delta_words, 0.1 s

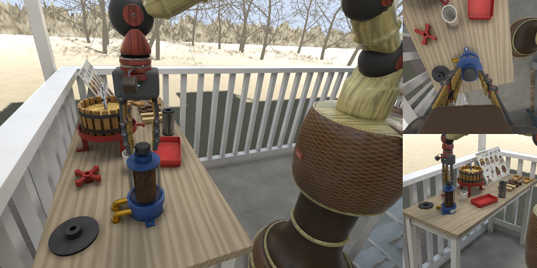R -129 270 466, 1 100 1, 99 -1 15, 47. Camera 492, 3 45 89, 100 -6 0

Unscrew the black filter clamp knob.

R near 1 cw 29 close 18
